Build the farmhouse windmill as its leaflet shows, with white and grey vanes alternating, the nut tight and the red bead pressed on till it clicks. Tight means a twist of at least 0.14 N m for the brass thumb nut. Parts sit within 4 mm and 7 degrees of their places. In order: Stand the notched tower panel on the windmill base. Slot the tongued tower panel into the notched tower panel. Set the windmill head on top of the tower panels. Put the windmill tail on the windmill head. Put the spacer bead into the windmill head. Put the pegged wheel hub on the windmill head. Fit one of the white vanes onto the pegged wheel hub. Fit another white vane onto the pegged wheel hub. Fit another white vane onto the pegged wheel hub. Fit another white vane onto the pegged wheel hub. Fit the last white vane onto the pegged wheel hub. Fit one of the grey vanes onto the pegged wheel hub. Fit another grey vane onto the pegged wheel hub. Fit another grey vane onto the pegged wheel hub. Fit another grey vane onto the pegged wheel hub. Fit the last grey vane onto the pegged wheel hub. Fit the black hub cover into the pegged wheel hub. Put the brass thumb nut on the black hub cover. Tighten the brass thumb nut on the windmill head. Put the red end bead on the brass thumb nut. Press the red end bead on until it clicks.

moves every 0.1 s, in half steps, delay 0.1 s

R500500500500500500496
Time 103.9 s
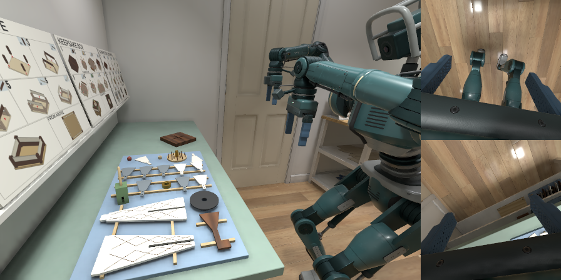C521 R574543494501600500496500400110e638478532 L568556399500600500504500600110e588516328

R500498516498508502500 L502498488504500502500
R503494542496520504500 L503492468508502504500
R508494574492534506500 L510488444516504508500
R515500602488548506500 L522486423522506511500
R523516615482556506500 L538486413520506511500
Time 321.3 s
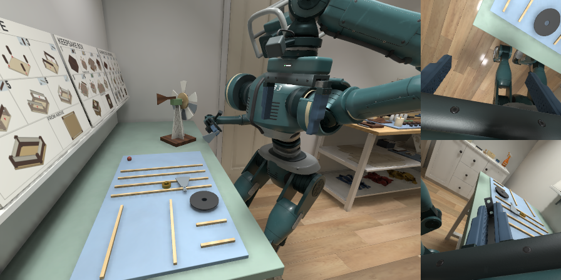C521 R508584497515507401436425485011e573576549 L538532349500600500452500588110e605505326

R483492624513528546500
R475484625515524550500
R465474621519522553500
R453462615524520559500
R443452608526518561500
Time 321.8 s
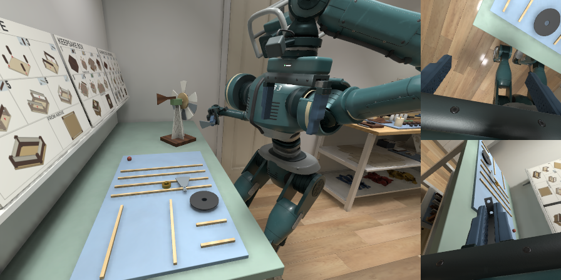C521 R501580530486520403473405484011e576574549 L538532349500600500452500588110e605505327

R437444596528516563500
R428436586528514565500
R422432574528510565500
R418426562526508565500
R415420552526508565500
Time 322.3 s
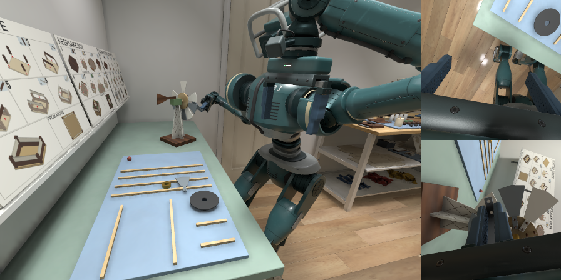C521 R482563552462527412527412462011e561575557 L538532349500600500452500588110e605505327

R415416540524508565500
R417418528522506561500
R430444504515504542500
R449476479
R467494471500502504500
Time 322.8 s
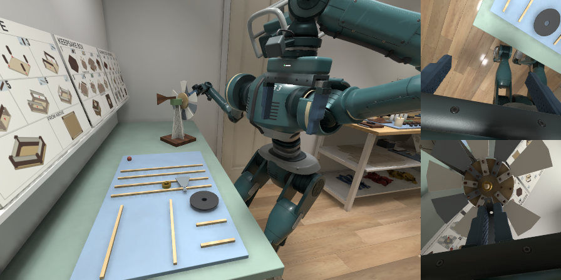C521 R462545558447519417562442447010e540574562 L538532349500600500452500588110e605505327

R477498477
R488500488
hold
R500500500
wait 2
R498500498498500498500
R496500496e504496504
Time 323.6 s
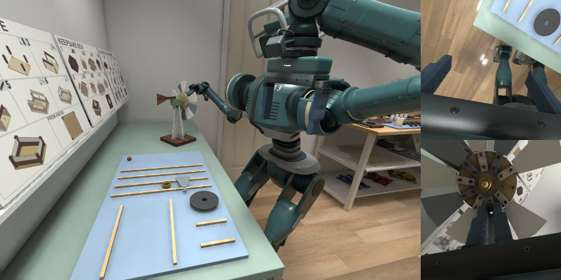C521 R458545554447518417562442447010e538576562 L538532349500600500452500588110e605504326

R492500494496500496500
R492500494496500494500
R492498494496500496500
R494498494498500498500
R496500496
